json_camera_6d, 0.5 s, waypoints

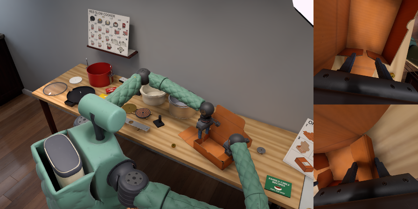R 445 308 1583, 6 52 85, 62 65 -44, 50. L 303 195 1695, 1 80 60, -77 39 -51, 58. Base. Camera 1289, -2 -79 -62
{"right": {"position": [0.445, 0.308, 1.583], "rotation": [0.781, -0.557, 0.284, 0.622, 0.645, -0.444], "gripper": 0.050}, "left": {"position": [0.303, 0.195, 1.695], "rotation": [0.638, 0.458, -0.619, -0.770, 0.385, -0.509], "gripper": 0.058}, "base": [0.000, 0.000, 0.000]}

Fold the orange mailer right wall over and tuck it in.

{"right": {"position": [0.460, 0.329, 1.598], "rotation": [0.678, -0.719, 0.156, 0.634, 0.464, -0.618], "gripper": 0.000}, "left": {"position": [0.303, 0.205, 1.706], "rotation": [0.639, 0.462, -0.615, -0.769, 0.374, -0.518], "gripper": 0.061}, "base": [0.000, 0.000, -0.001]}
